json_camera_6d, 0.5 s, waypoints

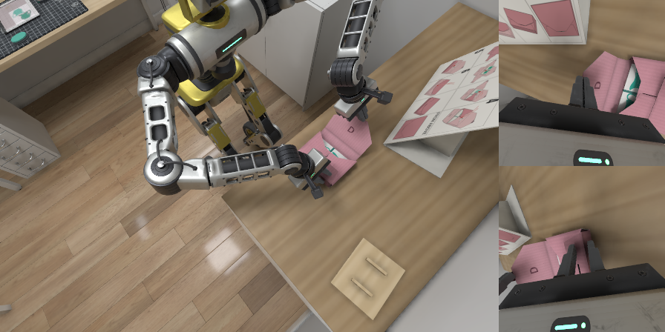R 229 32 752, 65 23 72, -59 75 30, 22. L 343 -150 738, 55 34 76, -66 74 14, 1. Base. Camera 759, -8 -38 -92
{"right": {"position": [0.229, 0.032, 0.752], "rotation": [0.474, 0.624, -0.621, -0.593, 0.748, 0.299], "gripper": 0.022}, "left": {"position": [0.343, -0.150, 0.738], "rotation": [0.514, 0.580, -0.632, -0.660, 0.738, 0.141], "gripper": 0.001}, "base": [0.000, 0.000, 0.000]}

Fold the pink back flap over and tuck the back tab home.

{"right": {"position": [0.230, 0.032, 0.753], "rotation": [0.475, 0.624, -0.620, -0.591, 0.749, 0.301], "gripper": 0.022}, "left": {"position": [0.359, -0.152, 0.771], "rotation": [0.448, 0.664, -0.599, -0.529, 0.737, 0.422], "gripper": 0.003}, "base": [0.000, 0.000, 0.001]}
